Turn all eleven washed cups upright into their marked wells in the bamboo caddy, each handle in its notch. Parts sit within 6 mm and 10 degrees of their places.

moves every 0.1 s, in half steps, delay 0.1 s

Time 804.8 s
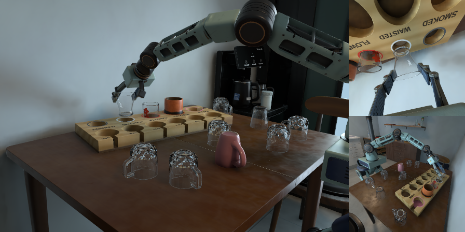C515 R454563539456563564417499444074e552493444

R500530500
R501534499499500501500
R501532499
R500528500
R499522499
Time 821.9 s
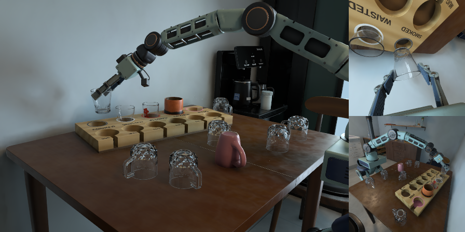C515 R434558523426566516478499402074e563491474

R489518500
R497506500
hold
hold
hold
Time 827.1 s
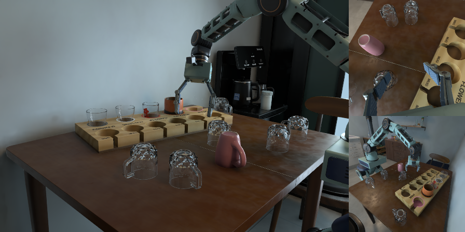C515 R522568509486588454403498525106e576473473

R571500491466540512500
R562502491472534512500
R552502492477528512500
R540500494483520509500
R524500498489512506500
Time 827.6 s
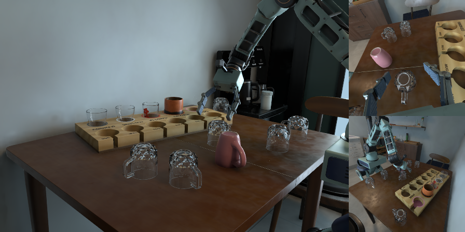C515 R540569507458569441418500558106e589467481

R513502498494506503500
hold
R501500499500500500500
R500500500
hold
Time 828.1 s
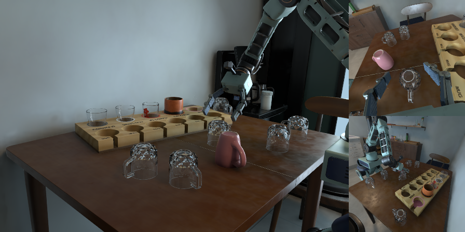C515 R544569506452564440422500563106e591467483

hold
hold
R500508500
R501520501
R501534501500502500500
R499544501e485524513
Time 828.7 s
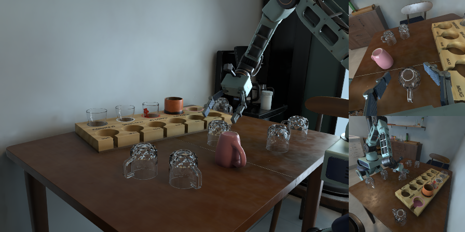C515 R544572506452564440422500563106e590468484

R500546500e482526513
R499540501
R501528501
R500518500500500500460
R500508500500500500460
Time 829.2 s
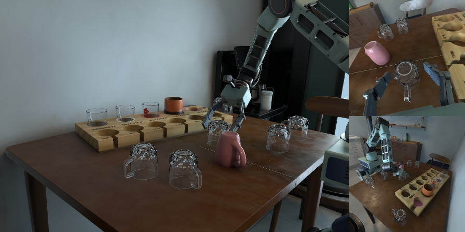C515 R544582507452564440422501563106e587474487

R500502500500500500460
R500498500500500500465
hold
hold
R500498500500500500490
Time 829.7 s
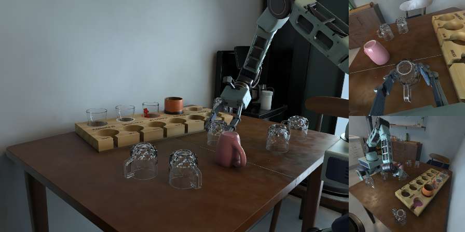C515 R544582507452564440422501563073e587474488

R500488500501500499490
R500474500503500497500
R500456497511498491500
R500444497521496484500
R499448493531494477500
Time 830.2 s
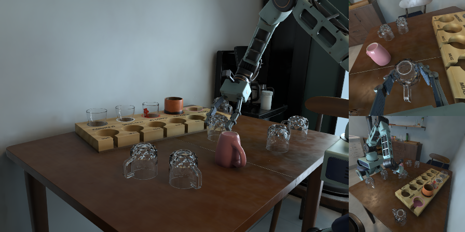C515 R544576506455570444422500563073e588470483

R499462493538492470500
R499482493541490467500
R499494493544490467500
R499500493546492467500
R499500493546492470500e489484414
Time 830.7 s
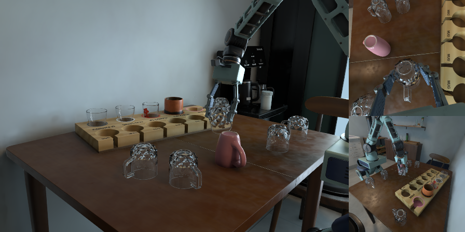C515 R543569504483595474417501556073e589456460

R499500496546490470500
R499500496546490470500
R497500494549492470500
R499502493549492473500
R499506493549490473500
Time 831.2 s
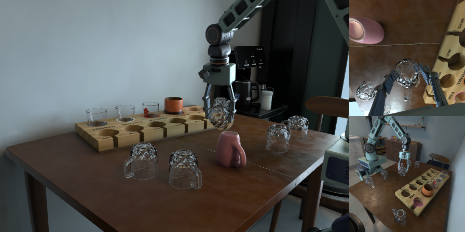C515 R543569503511598518413500549073e585454436

R499512496548490474500
R496526496544492478500
R499536496535494481500
R500536497525496486500
R501528499515498493500
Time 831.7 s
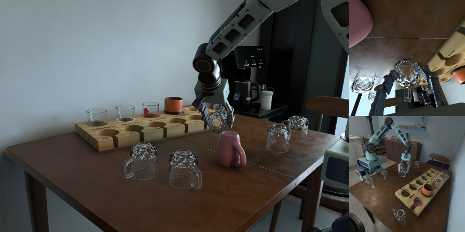C515 R543576502526580555410500543073e573468411

R500516500
hold
hold
hold
R501504499
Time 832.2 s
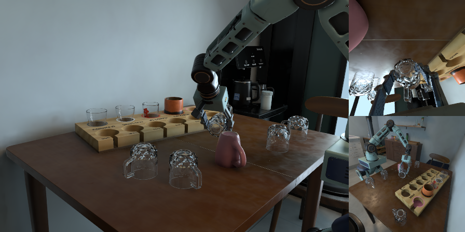C515 R543579502527577558409500542073e570474406

R500512500
R500522500
R500528500
R500526500
R500522500
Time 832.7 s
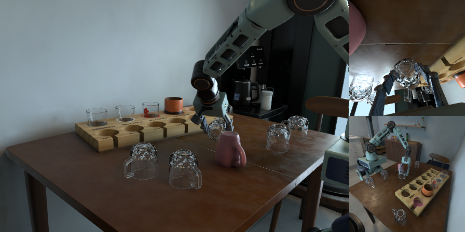C515 R543584502527576558409500542073e567476407

R500514500
R500508500500500500510
R500504500500500500507
hold
hold
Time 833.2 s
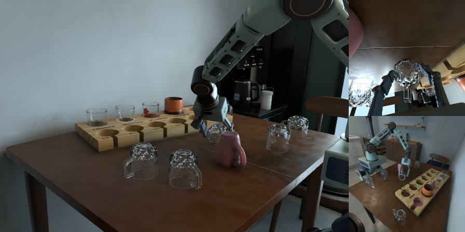C515 R543587502527576558409500542081e566479407

hold
R501500501494500503500
R503500503486500506500
R504502507475500512500
R504502510465500516500
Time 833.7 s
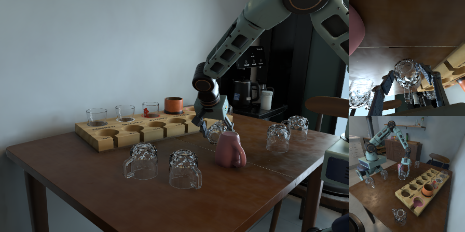C515 R543587502525581553409500542081e567476410

R506502511458500520500
R506500511454500522500
R504498513452500523500
R504498513452500523500
R506500511452500523500
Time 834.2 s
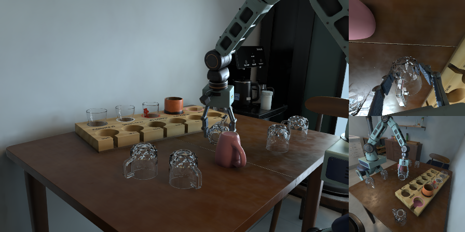C515 R544588505508598515409501542081e578460441

R506500511452500523500
R504498513454500522500
R504498513452500523500
R506500511452500523500
R506500511455500520500
